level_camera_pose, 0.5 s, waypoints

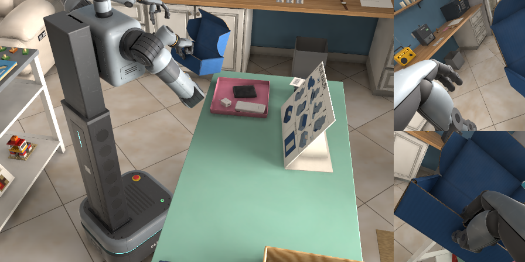R -77 1041 1842, 9 99 14, 74 -16 65, 0, tips 17 41 122, 24 55 125, 6 54 124, -14 43 56. L -209 947 2076, 18 98 -9, -76 8 -65, 70, tips 17 -3 123, 28 -90 124, 6 -90 125, -13 -40 66. Base. Camera 1985, -1 64 77, 100 2 0
R481760710509599514574484565000t500500500i500500500m500500500r500500500 L448737769518598491424508435070t500500500i500500500m500500500r500500500 B500500500

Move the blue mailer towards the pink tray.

Rt505523490i498481491m500486491 L448737769518598491424508436070i500499500 B500500385
